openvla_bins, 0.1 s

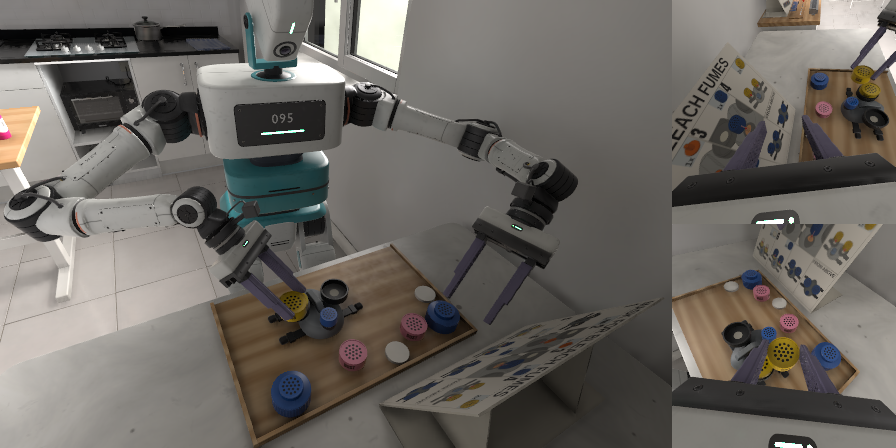R -87 153 692, 63 71 31, -27 57 -78, 57. L 234 140 606, -55 83 0, -69 -46 55, 66. Base. Camera 673, 5 -80 -60

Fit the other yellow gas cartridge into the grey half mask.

140 121 141 128 121 123 93 128 128 128 128 128 128 132 128 128 128
